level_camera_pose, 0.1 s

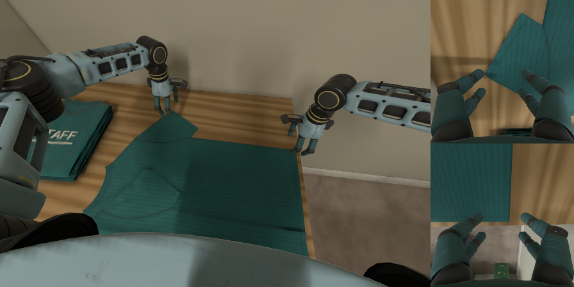R 282 496 311, 1 100 1, 14 -1 99, 60, tips 19 -38 131, 19 38 131, -19 37 131, -19 -38 131. L -185 498 485, 0 100 -1, -14 -1 -99, 60, tips 19 38 131, 19 -38 131, -19 -38 131, -19 38 131. Base. Head 8 58. Camera 1378, 0 85 53, 100 0 0
R570624328501600501514499599060t500500500i500500500m500500500r500500500 L454624371500600499486499401060t500500500i500500500m500500500r500500500 B500500500 E500500

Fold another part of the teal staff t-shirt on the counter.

R570625328501600501514499599060 L454626371500600500486500401060 E501500
